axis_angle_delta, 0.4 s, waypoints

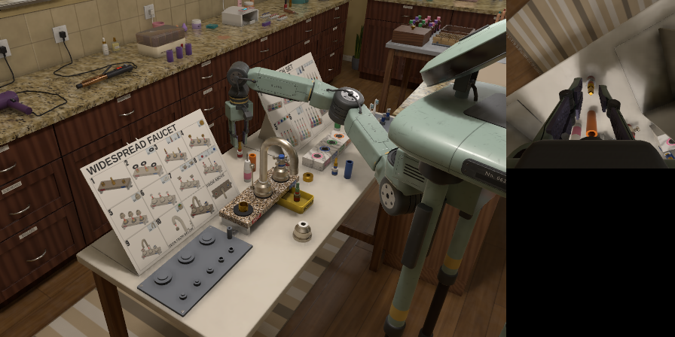R 839 77 930, 0 0 -100, -26 -97 0, 28. Base. Camera -210 918 1664, 64 -55 -54, -65 -76 0

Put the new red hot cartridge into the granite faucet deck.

position: 0.0 0.0 -2.4; rotation: 0.65 -0.75 0.10 0.1
base: 0.0 0.0 0.0
